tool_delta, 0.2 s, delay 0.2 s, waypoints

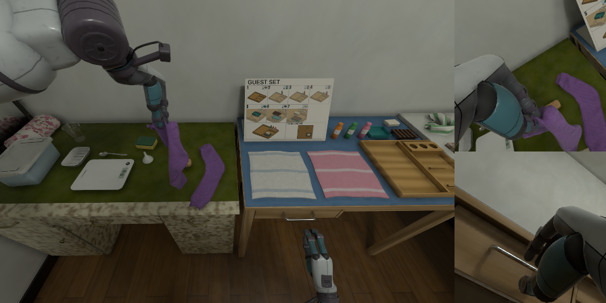R 311 736 249, -1 24 97, 0 -97 24, 26, tips 21 35 153, 30 81 154, 5 81 154. L -186 300 417, 1 99 -13, 6 -13 -99, 0, tips 20 -47 154, 30 -62 155, 6 -62 154. Base. Head 0 46. Camera 1393, 0 72 70, 100 0 0

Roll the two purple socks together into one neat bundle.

R500500499500500500499t500501499i500500500m500501501 L493492520500504471500t506463484i498523489m501510495 B500500500
